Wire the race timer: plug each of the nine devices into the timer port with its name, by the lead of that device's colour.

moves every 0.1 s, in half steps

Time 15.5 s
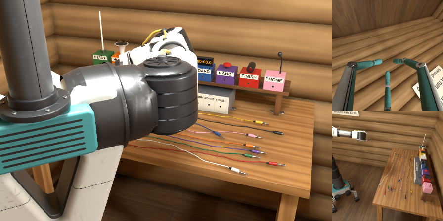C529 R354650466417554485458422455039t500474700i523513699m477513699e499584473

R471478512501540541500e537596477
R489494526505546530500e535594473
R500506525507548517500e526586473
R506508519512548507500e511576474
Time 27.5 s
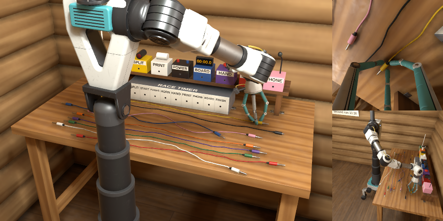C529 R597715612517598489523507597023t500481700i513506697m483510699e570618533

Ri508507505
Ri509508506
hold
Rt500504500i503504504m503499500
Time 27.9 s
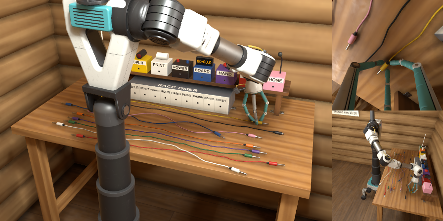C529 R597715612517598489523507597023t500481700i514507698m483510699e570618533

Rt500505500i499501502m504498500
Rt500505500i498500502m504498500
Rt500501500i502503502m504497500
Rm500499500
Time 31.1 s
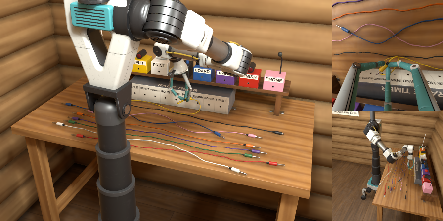C529 R513695631521597507441507580008t500485699i506504697m493505698e555620552

R372498525500466500500
R371498527500466500500
R371498527500466500500
R371498527502466501500
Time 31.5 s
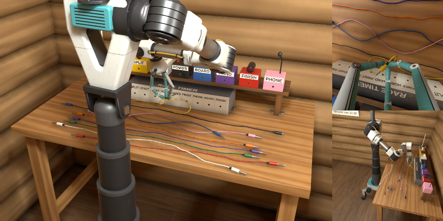C529 R490695636520597511425508566008t500485699i506504697m493505698e543621563

R371498527502466501500
R371498527503466499500
R372498525501466498500
R373498526501466498500e414486547
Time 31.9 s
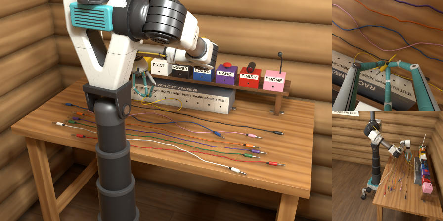C529 R468695641517597515413508549008t500485699i506504697m493505698e528621572

R374502529500466500500
R382512540502468501500
R396526547502468501500
R429542553502472501500
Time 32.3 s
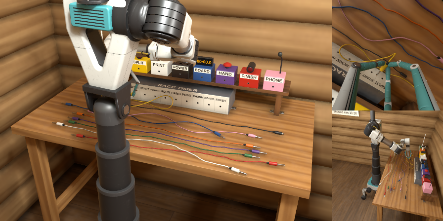C529 R448699649514597519405508531008t500485699i506504697m493505698e512619579

R462550555500478500500t501521493i493486495m502487497
R491548547500484500500t501523491i491484493m504485495
R504538536t501523491i489482492m507484494
R505522521t501520493i494485495m502486497
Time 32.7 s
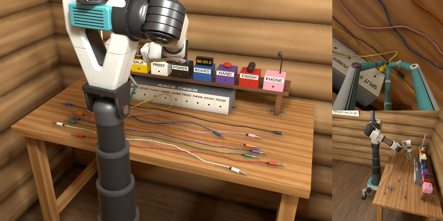C529 R445707657513597519403508522007t500485699i505503696m494504697e502619580

Rt501517495i497489497m499490499
hold
Rt501519494
R501498498t501521492m500490498
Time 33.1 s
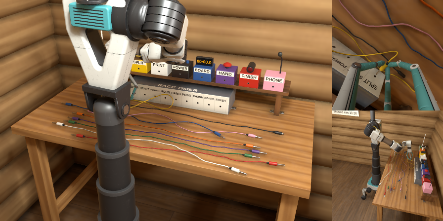C529 R446707658512597520403508522008t500484699i505504696m493505698e501619580

hold
Rt501519493
Rt501518494
R501498498
hold
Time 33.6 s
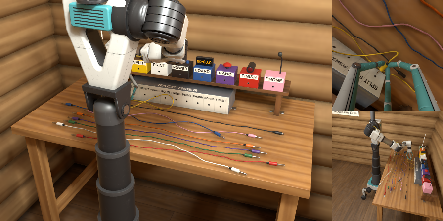C529 R446707658512597520403508522008t500485699i505504696m493505698e502619580

hold
Rt501519493
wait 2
R500500500503496499500
R499500502504490497500
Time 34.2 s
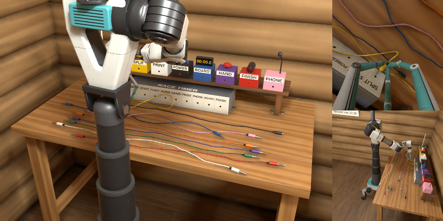C529 R446707658512597520403508522008t500485699i505504696m493505698e502619580

R500500504505488498500
R501498507
R503498508503496499500
R503498511
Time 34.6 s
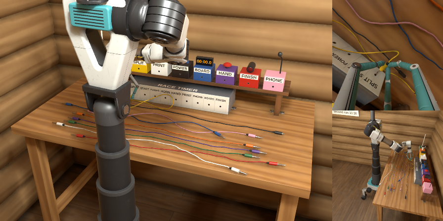C529 R446708659512597523402508517008t500485699i505504696m493505698e503619580

R503498511
R503498511
R502498510
R501498507
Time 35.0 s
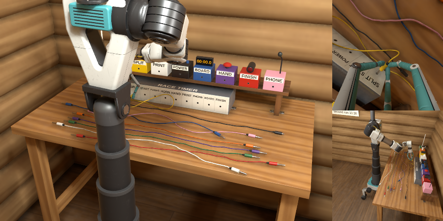C529 R447708661512596523402508516008t500485699i505504696m493505698e502619581

hold
hold
hold
hold
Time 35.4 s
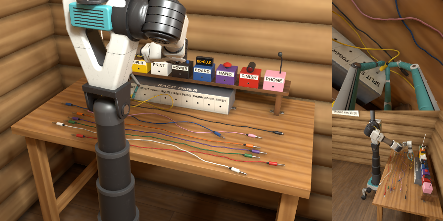C529 R447708662512596523402508516008t500485699i505504696m493505698e502619581

hold
R501498503t501525490i494485495m505487496
R503498508t501534485i483479488m516480489
R504498514t501536484i480477487m518479488
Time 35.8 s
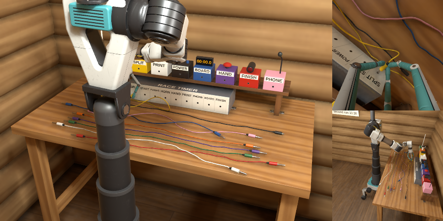C529 R448708662512596523402508516007t500485699i505504696m494505697e502618581

R505498516t501536483i481476486
R508498520t501540480i477473483m522476485
R508498520t501543478i473471480m526473482
R507496517504500497500t501542479i469468476m530471479
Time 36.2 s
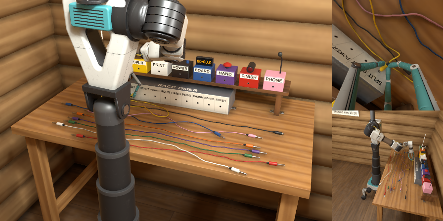C529 R448708665512597523402508516006t500486698i504504696m495505697e500618581

R509496521506500497500t501542479m529471479
R510498523508500497500t501542479m528471480
R509498525t501542479m527471480
R508498523505500498500
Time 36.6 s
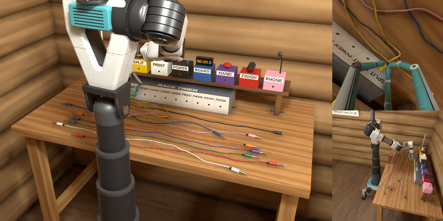C529 R450708667513596525402509517005t500486698i504504696m495505697e499618582

R508496523t501542479i470467476m526471481
Rt500541480i461476474m540475472
hold
hold
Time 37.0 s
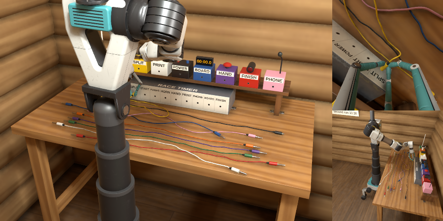C529 R450708668513596526402509517006t500486698i505505696m497506696e498617582

hold
R507498522
hold
hold
R502498513505496498500
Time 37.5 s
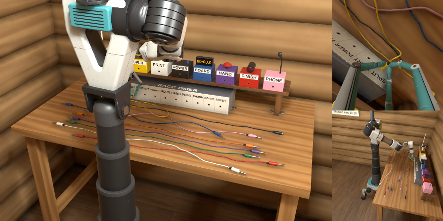C529 R450708668513596526402509517006t500487697i506506696m498507696e498617582

R499500502509494496500e522500498
R495502493517488493500
R491502486522486493500t500530487i469480482m530479481
R493502487516488495500t500511497i489493496m511493495
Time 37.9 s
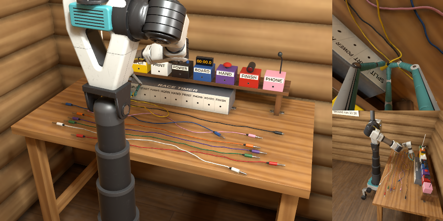C529 R450708667515592535401511512006t500487698i504506696m496506697e503618581

R494500490t500499500i502500501m501500500
R494500495503498499500i503500501m501501500
Rt500499499i504501500m501501499
Rt500500499i503501500m500501499
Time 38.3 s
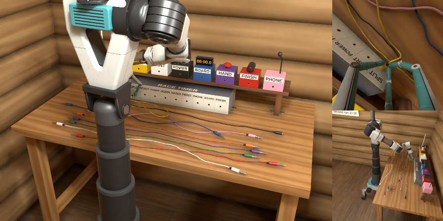C529 R449708667515592537401511511012t500483698i507507696m495508697e505619580

R497498496t500496500i507503501m494503500
Rt500493501i509503502m489504502
Rt500493501i509503502m489503502
Rt500497501m492501501
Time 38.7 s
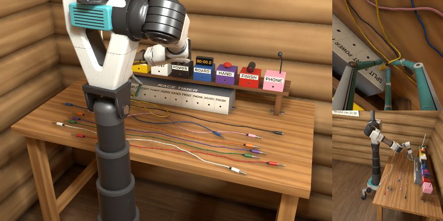C529 R449708666515592537401511511030t500476699i517510698m484511699e505619580

Rt500501501i503501501m495500501
Ri502501501
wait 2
R495486488t500497500i503501500m497501500
R492472476500502500500t500496500i504502500m497502500
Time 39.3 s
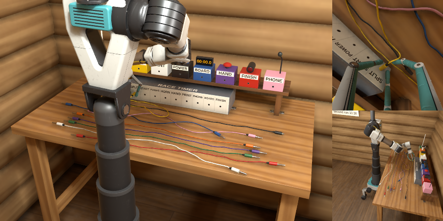C529 R449708666515592537401511511034t500477700i520512699m480512699e505619580

R500458457500506500500
R512454443499514502500m499501500
R538458427499524502500
R562468420498530504500e577508475
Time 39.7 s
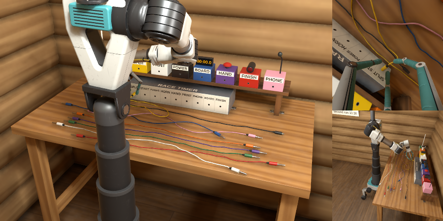C529 R451700657517592536402511518040t500473700i523513699m478513699e513619578

R584480418498536504500
R596490421496538503500
R601496424495538504500
R603496425495538504500
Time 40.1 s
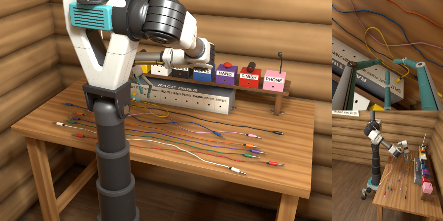C529 R468698642521593531408508539040t500473700i523513699m477513699e528622571

R603496425498538504500
R603496425498538504500e579510440
R600498426496538503500e578506437
R600498426496538503500
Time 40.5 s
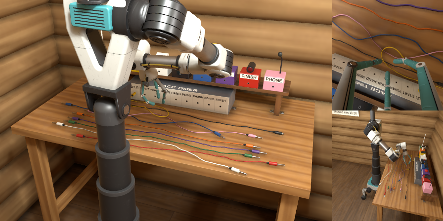C529 R486698629525594524419506559040t500473700i523513699m477513699e543625559

R600498426496538503500
R603496425496540503500
R603496425498540504500
R603496425498538504500e569490416
